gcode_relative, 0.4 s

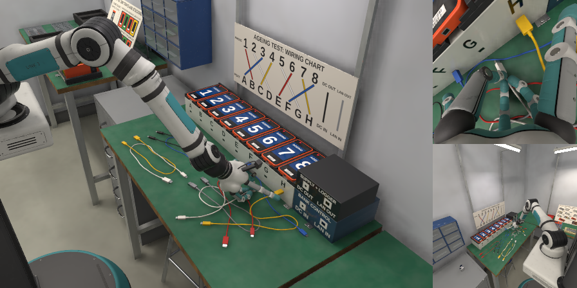R 672 -379 24, 65 -1 -76, -76 -3 -65, 6, tips 0 -7 143, 109 -35 132, 8 10 143, -8 10 144, -113 -37 129. Base. Camera 89 -1151 861, 42 71 -57, 86 -52 -1

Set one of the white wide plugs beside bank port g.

G91 G1 X3.2 Y-0.3 Z18.9 A0.8 B0.2 C0.0 S35.9
M100 (thumb) 0.0 -9.5 0.0
M100 (index) 1.6 -0.1 -1.6
M100 (middle) 7.1 10.1 1.1
M100 (ring) -7.4 10.5 1.4
